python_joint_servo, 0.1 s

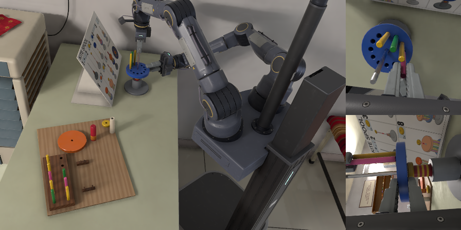R joints 21 91 37 70 52 43 -57, 577 110 110, 18 98 0, 0 0 -100, 14. L joints -13 55 -9 59 -13 70 66, 617 142 204, -1 0 -100, 80 -61 -1, 8. Torso joints 563. Base. Camera -441 1001 1100, 49 -54 -69, -64 -75 14
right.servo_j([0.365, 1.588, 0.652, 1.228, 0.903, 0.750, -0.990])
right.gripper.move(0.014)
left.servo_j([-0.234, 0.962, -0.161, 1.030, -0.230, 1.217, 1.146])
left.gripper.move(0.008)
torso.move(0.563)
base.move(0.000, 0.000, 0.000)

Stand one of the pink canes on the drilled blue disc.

right.servo_j([0.366, 1.589, 0.652, 1.228, 0.903, 0.751, -0.991])
right.gripper.move(0.000)
left.servo_j([-0.229, 0.972, -0.163, 1.039, -0.230, 1.196, 1.146])
left.gripper.move(0.000)
